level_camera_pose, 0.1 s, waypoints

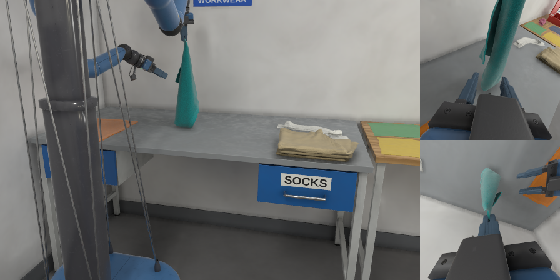R -131 83 1999, 2 99 16, -95 7 -30, 2. L -240 256 1946, 75 53 39, 45 0 -89, 51. Base. Camera 1319, 0 30 96, 100 0 0
R467521750502599516405507470002 L440564737575553539545500411051 B500500500

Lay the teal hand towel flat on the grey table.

R467521750502599516405507469001 L442564740576553538545500411041 B500501500
